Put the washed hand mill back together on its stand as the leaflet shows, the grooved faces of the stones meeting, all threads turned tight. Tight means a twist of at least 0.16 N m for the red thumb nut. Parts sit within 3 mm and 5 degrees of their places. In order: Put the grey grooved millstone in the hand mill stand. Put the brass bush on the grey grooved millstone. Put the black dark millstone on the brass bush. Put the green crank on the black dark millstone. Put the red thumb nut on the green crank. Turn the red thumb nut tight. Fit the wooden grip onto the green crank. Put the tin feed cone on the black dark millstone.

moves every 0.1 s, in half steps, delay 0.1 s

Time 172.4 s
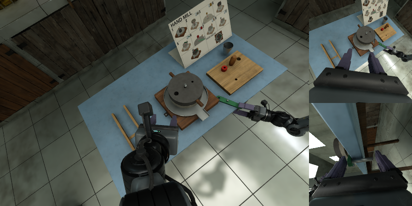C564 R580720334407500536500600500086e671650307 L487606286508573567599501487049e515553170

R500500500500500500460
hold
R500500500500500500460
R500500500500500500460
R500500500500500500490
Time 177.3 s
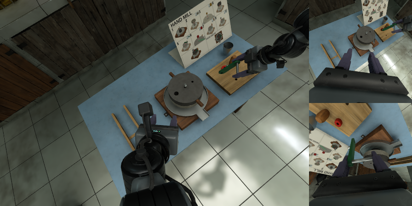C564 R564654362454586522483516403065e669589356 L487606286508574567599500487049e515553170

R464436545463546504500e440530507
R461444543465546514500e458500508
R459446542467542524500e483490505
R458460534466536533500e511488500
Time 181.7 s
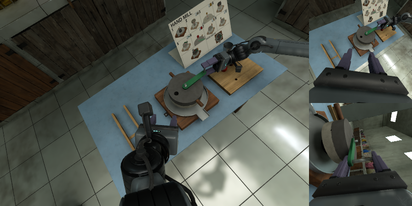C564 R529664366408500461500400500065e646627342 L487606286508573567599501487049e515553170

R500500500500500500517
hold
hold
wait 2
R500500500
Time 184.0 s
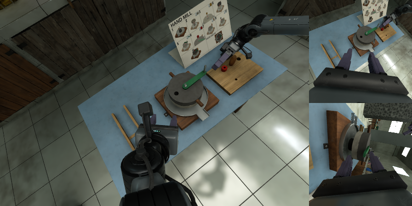C564 R549673375432532434504412453052e630603354 L487606286508573567599501487049e515553170

R525532514548460491500e443464497
R528532517552454490500e442460495
R529534519558452490500e454450499
R530536522560450489500e467444498
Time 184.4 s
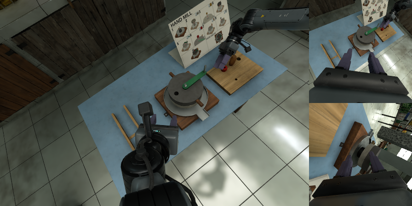C564 R554679378456561434518434427052e619594354 L487606286508573567599501487049e515553170

R534536525560450489500e472444500
R533536528560450489500e473454498
R532536530560450489500e482462499
R532536532560448489500e496474501
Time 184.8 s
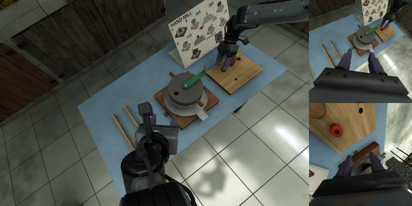C564 R561686384482589458545469416052e614583354 L487606286508573567599501487049e515553170

R535534533558450488500e511486506
R534534532549458489500e523498508
R529532529540468493500e525506509
R522530522524480495500e518516501
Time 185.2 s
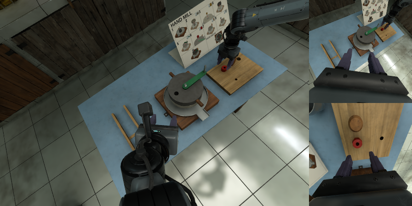C564 R568694392498600492571496429052e618582355 L487606286508573567599501487049e515553170

R514524514510492498500e509520501
R507514506
R503504503
hold
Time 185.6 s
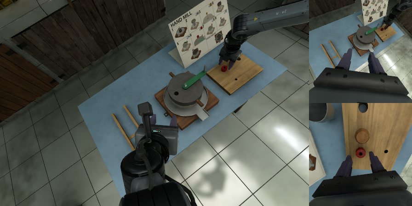C564 R570697394500600500575500434052e619585355 L487606286508573567599501487049e515553170

hold
hold
hold
R502514499
R501526497e496524495
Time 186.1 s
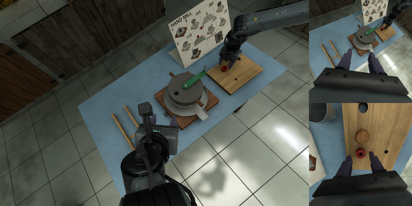C564 R571699394500600500575500434052e619586355 L487606286508573567599501487049e515553170

R501532497e493530494
R500532500
R501530502502498499500
R500524500
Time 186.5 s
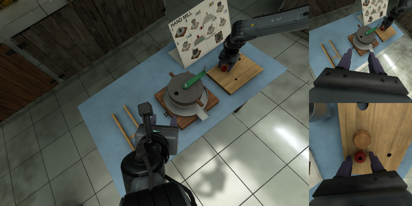C564 R571706394500600500575500434052e617592353 L487606286508573567599501487049e515553170

R499514498500500500500
R500504500
hold
R501498502500500500460
R500500500500500500460
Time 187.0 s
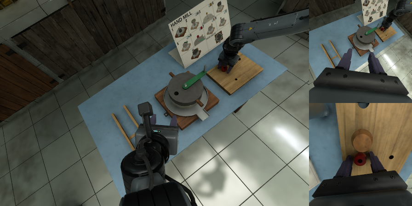C564 R571707394500600500575500434052e616593353 L487606286508573567599501487049e515553170

R500500500500500500460
hold
R500500500500500500461
hold
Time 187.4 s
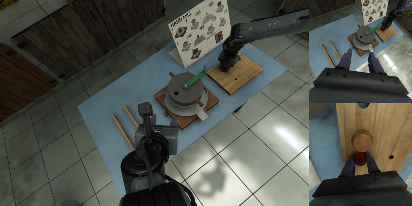C564 R571707394500600500575500434034e616593353 L487606286508573567599501487049e515553170

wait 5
R500480500
R499456496500498500500
R491432482498482501500
R483422462496462501500
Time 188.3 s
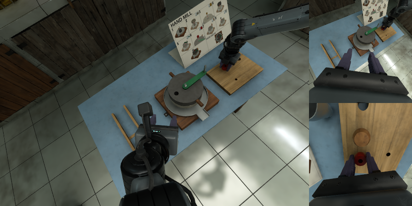C564 R569696391499600500581500442034e620586355 L487606286508573567599501487049e515553170

R474426446496442501500e527456513
R470438437496426501500e517464506
R469446435496416501500e503464503
R472452440497414503500e502472506
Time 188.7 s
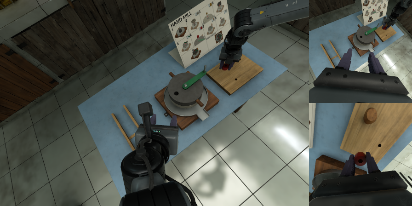C564 R563683378499600497600501495034e624577357 L487606286508573567599501487049e515553170

R476456445495416504500e503478503
R477458449497416503500
R475460450500416504500
R475460450500416504500
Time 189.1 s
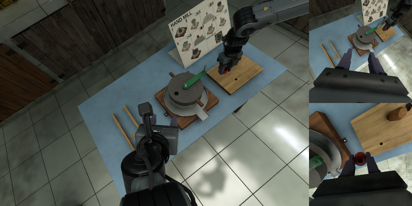C564 R559675368498600495587504549034e624572357 L487606286508573567599501487049e515553170

R479462452500416504500
R480462454500416504500e492482497
R477462453500416504500e487482494
R473462455501416504500
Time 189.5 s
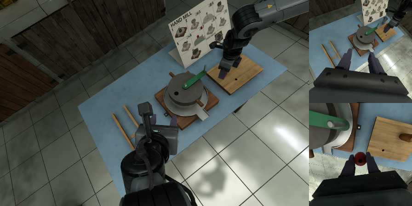C564 R554666357498600494540506591034e622567356 L487606286508573567599501487049e515553170

R470464456501416504500
R462466459501414504500
R454468465501414504500
R446472472503416503500
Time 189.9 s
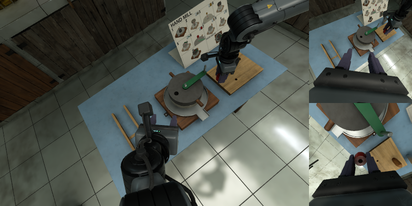C564 R545659348499600495476505597034e614561353 L487606286508573567599501487049e515553170

R436476480503416503500
R426482489505416502500
R417490497505416502500e420494450
R409496504504418500500e411506439
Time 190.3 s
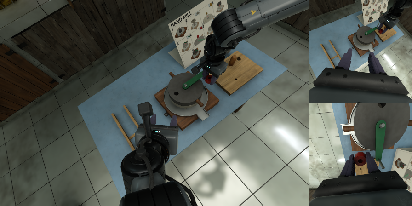C564 R530655346500600498423501563034e599558344 L487606286508573567599501487049e515553170

R407502509504432500500e406512426
R409506510504448500500
R432516508503470501500
R457526504
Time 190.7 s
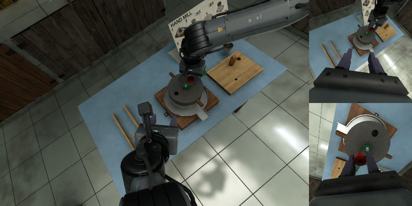C564 R511657348501600500404501529034e580563328 L487606286508574567599501487049e515553170

R479532506
R491530504
R496518501
hold
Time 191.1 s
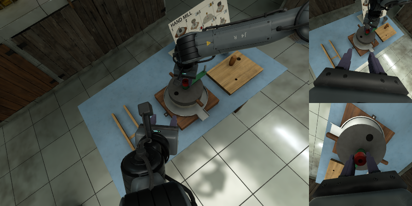C564 R508662348501600500404500528034e576569324 L487606286508573567599501487049e515553170

hold
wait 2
R501504502
R501508504
R501510504
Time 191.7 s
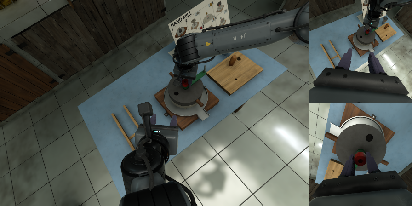C564 R508663349500600500404500529034e576569324 L487606286508573567599501487049e515553170

R499512503
R501514502
R500514500
R500508500
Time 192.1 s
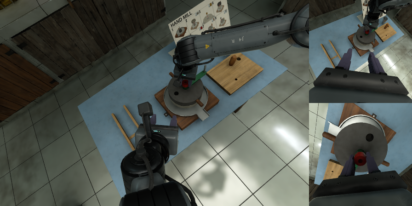C564 R508666349500600500404500529034e576571324 L487606286508573567599501487049e515553170

R500502500500506500500
R500502500500546500500
R500502500500590500500
R500502500500608500500
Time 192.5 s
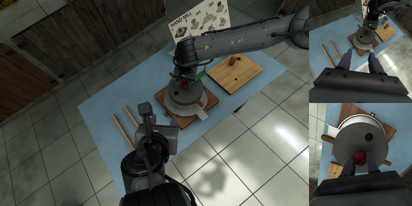C564 R508666349500600500413500550034e575574323 L487606286508573567599501487049e515553170

R500502500501612502500
R500502500500614500500
R500502500500612500500
R500502500500612500500e498514494
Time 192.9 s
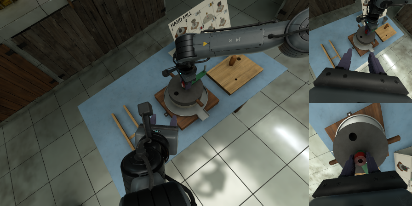C564 R508666349500600500480500598034e575578322 L487606286508573567599501487049e515553170

R501502502500612500500e499508498
R501502502502612499500e499498498
R501502502502610499500
R501502502500610500500e500502500
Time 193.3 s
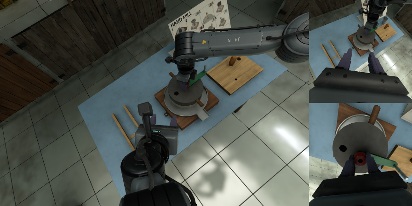C564 R508666349500600500560500580034e575579322 L487606286508573567599501487049e515553170

R501502502502612499500e499500498
R501502502502612499500e500498500
R501502502500612500500e500502500
R501502502502612499500e499500498
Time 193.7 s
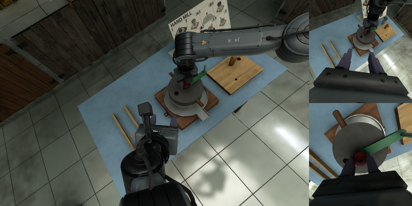C564 R508666349500600500600500508034e575579322 L487606286508573567599501487049e515553170

R501502502502612499500e500498500
R501502502500610500500
R501502502500612500500e499504498
R503502501500612500500e501500504
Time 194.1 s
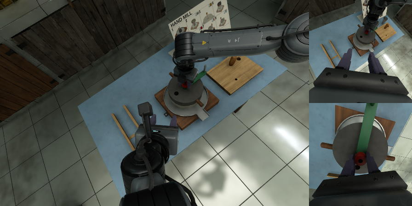C564 R508666349500600500572500430034e574579322 L487606286508573567599501487049e515553170

R503502501500610500500e501500504
R503502501500612500500e501500504
R503502501500612500500e501502502
R503502501500612500500e500502500
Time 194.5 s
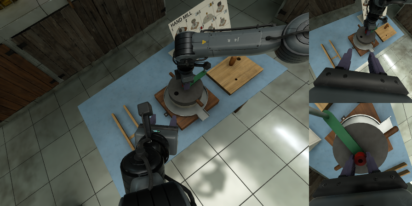C564 R508667349500600500495500400034e575579322 L487606286508573567599501487049e515553170

R503502501500610500500e501500502
R503502501500612500500e501500502
R502502499500604500500e500504500
R502502499500566500500
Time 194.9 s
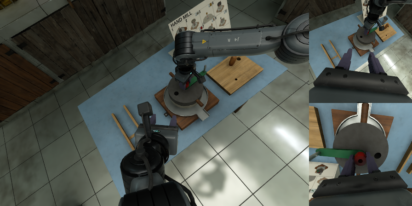C564 R508667349500600500423500437034e574580322 L487606286508573567599501487049e515553170

hold
hold
hold
R502502499499500498510
